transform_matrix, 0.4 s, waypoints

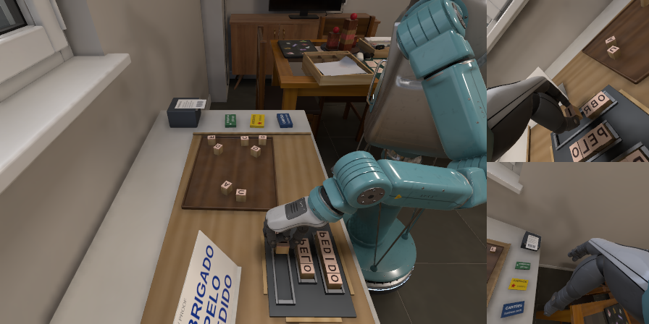R 477 74 448, 0 0 -100, 100 0 0, 96, tips 15 -12 123, 21 106 124, 4 106 125. L 184 616 79, -1 0 -100, -85 -53 0, 11, tips 15 -28 124, 15 -64 125, 7 -44 63. Base. Camera 83 921 555, 42 -65 -64, -84 -54 -1
right matrix: 0.001 1.000 0.000 0.477 1.000 -0.001 0.004 0.074 0.004 0.000 -1.000 0.448; gripper: 0.096; thumb: 0.015 -0.012 0.123; index: 0.021 0.106 0.124; middle: 0.004 0.106 0.125
left matrix: 0.528 -0.849 -0.006 0.184 -0.849 -0.528 0.002 0.616 -0.005 0.004 -1.000 0.079; gripper: 0.011; thumb: 0.015 -0.028 0.124; index: 0.015 -0.064 0.125; middle: 0.007 -0.044 0.063
base: 0.000 0.000 0.000

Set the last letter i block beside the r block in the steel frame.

left matrix: 0.527 -0.850 0.000 0.184 -0.850 -0.527 -0.013 0.614 0.010 0.007 -1.000 0.064; gripper: 0.000; thumb: 0.016 -0.037 0.122; index: 0.016 -0.056 0.123; middle: 0.007 -0.045 0.063
